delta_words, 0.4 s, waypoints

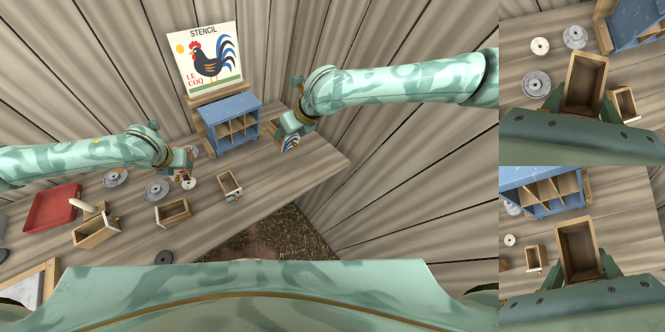R 114 378 386, -20 91 36, 86 -1 51, 57. L -230 452 314, -2 91 42, 100 1 3, 57. Base. Camera 1454, 0 83 56, 100 0 0

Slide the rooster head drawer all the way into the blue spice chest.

R left 54 down 65 away 84 ccw 1 tipleft 1 close 8 L right 0 close 8 B500500500
